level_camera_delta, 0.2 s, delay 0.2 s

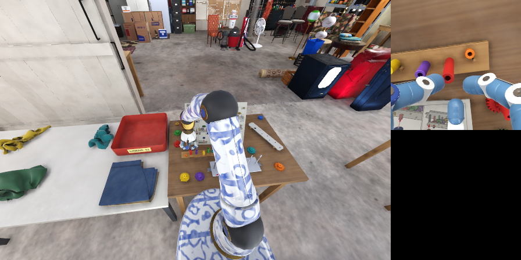R -41 683 488, -1 100 0, -85 0 52, 22, tips 0 -22 145, 15 9 144, -15 9 144. Base. Camera 779, 0 73 68, 100 0 0

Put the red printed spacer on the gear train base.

R500500500501500500510t500498501i506504502m494504502 B500500500
